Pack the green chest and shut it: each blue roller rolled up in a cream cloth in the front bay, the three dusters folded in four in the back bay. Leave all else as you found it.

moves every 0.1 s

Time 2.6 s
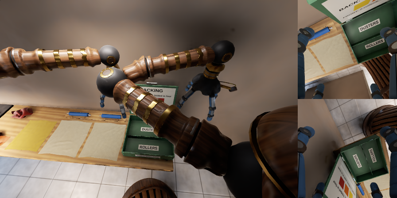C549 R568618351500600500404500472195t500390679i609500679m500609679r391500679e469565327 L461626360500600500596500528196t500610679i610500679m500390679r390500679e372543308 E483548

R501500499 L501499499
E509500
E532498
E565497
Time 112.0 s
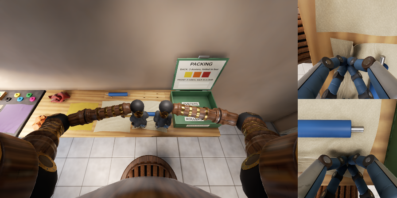C557 R525711332500600503570503428006t500488679i513500679m500514679r487500679e625632301 L485711333500600503430498571004t500512680i512500680m500489680r488500680e384637303 E500556

Rt500505500i495500500m500495500r505500500 Lt500493499i493500500m500508501r509499501
Rt500506499i494500499m500494499r506500499 Lt500493499i492500501m500509500r509500499
Rt500507499i493500500m500493499r508500500 Lt500491499i490500499m500510498r509500498
Rt500508500i491500501m500492501r509500501 L500503499t500488497i489499495m500510495r511499495
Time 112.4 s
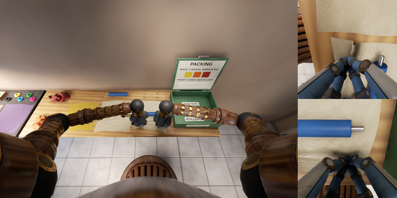C557 R525710332500600504570503428003t500490681i512501682m500512681r489500682e625632301 L485710334500600503430498571003t500512683i510501684m499490684r489501684e384637303 E500556

Rt500509499i490500499m500491500r510500499 Lt500484491i479499490m501521489r522499489
Rt500510497i489499497m500488497r510499497 Lt500478486i470499483m501530483r531499483
Rt500516491i480500490m500481490r519500490 Lt500477485i467500481m500533481r534500480
Rt500523488i470500484m500472484r529500484
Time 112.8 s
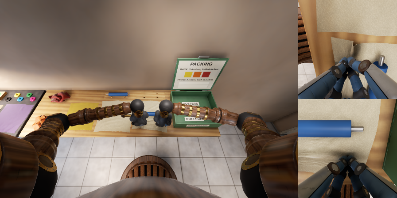C557 R525710332500600503570503428000t500490683i511500684m500510684r490500684e625631301 L485710334500600503430498572000t500511682i508501683m499491683r491501683e384637304 E500556

Rt500525486i466500481m500468481r533500481
hold
Rm500469481
R500502499t500518490i475500486m500478487r525500486 L500501500
R500500500t500508495i486500492m500487492r514500492 L500500500
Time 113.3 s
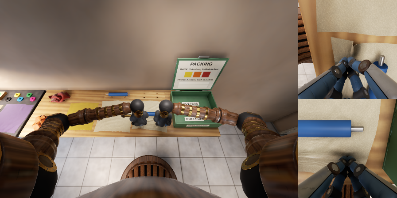C557 R525710332500600503570503428000t500490683i510500684m500510683r491500684e625631301 L485710334500600503430498572000t500511682i508501683m499491683r491501683e384637304 E500556

R500498500t500499496i501500496m500504498r498500496 L500498500
R500497500t500501498i500500498m500496495r500500498 L500496500
R500494500t500499497i502500496m500501496r498500496 L500494500
R499493500t500503497i496500496m500497497r504500496 L500493500
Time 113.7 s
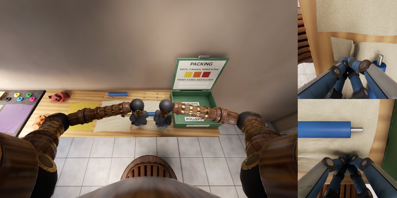C557 R525709333500600503570503428004t500488682i513500682m500512681r487500682e625631301 L485708333500600503430498571001t500511682i508501683m499491683r491501683e384636304 E500556

R499493500t500497498i501500497m500502498r499500497 L500493500
R500493500t500501498i498500498m500499499r501500498 L500494500m501533481
R500493501t500495499i504500499m500505499r496500499 L500494499
R500493501t500499499i501500499m500502499r499500499 L500493499t500495496i495499497m501505497r506499497
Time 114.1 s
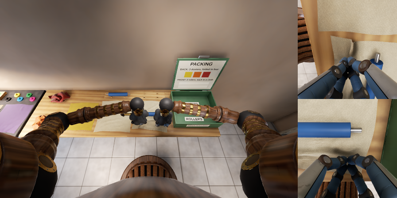C557 R525706333500600504570503428006t500487679i513500679m500513679r486500679e625630302 L485706334500600503430498571000t500511683i508501683m499492683r491502684e384635304 E500556

R500494500t500493500i506500500m500507500r494500500 L500493500i497499496m501503496r504498495
R500494500t500498500i503500500m500503500r497500500 L500494500
R500494500t500493500i508500500m500507500r492500500 L500495500t500490495i492499493m501507493r509498493
R500495500t500498500i503500500m500503500r497500500 L500495500t500490495i489500492m501511492r512499493
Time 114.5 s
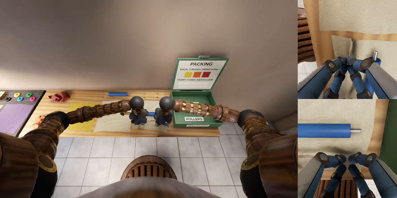C557 R525703334500600503570503428017t500482679i518500679m500518678r482500679e626629303 L485703334500600503430498572003t500511681i511500682m500489682r489500682e384635305 E500556

R500496500t500493500i507500500m500508500r493500500 L500496500t500492497i492500495m500509495r509500495
R500497500t500491500i509500500m500510500r491500500 L500497499t500494497r508500496
L499498499i493500496m500508496
Ri506500500 Lt500495497i494501496m500507496r506500496
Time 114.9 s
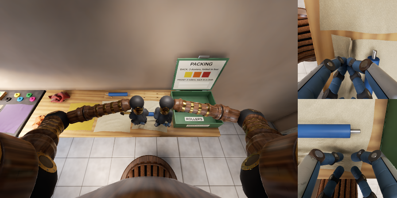C557 R525702334500600503570503428036t500472679i527500679m500528678r473500678e626628303 L485702334500600503430498571003t500510681i511499681m500488682r489499682e384634305 E500556

R500499499 Lt500495497i493501496m500508496r507500496
Lm500509495
Lt500494497i491500496m500510495r509500496
Li491500495r509500495
Lm501509495
Lt500495497i492500496r508500495
Li492501496
Lt500495496i492501495
R500498499t500498500i502500500m500502500r498500500 L501499499
R503489497 L503494499500505500500
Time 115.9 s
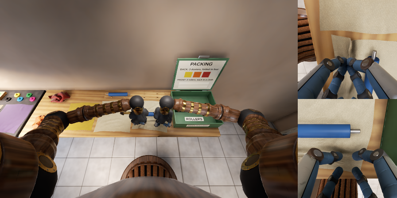C557 R525702334500600503570503428040t500470679i530500679m500530678r471500678e626628304 L485702334500600503430498571003t500510680i511499681m500488681r489499681e384634306 E500556

R508479495t500497500i503500500m500503500r496500500e507494499 L505489499499509500500m500509495
R513471494e511491497 L507485499499511500500t500497498i495501497m500506496r505500497
R516467494t500497500i503500500m500503500r497500500e513488497 L509484499499512500500t500500499i499501498m500502497r501500498
R518469494r498500500 L510485499498512501500t500506499i506501498m501495498r494500498
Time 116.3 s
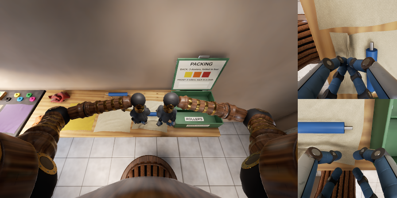C557 R530690332499600504570503428046t500467679i533500679m500533678r467500678e631624302 L488696334500600502442499582004t500511679i512499680m500488681r488500681e386630311 E500556

R519474494t500497500i503500500m500503500r497500500 L510488500498511501500t500503499i503501499m501498499r497500499
R522479495i503500500 L510493499499511500500t500506499i506501499m500495499r494500499
R526483496t500497500i503500500m500503500r497500500 L510495499500511499500t500504500m500496500
R531485497t500497500i503500500r497500500e524485481 L511496499500511500500i503500500r497500500
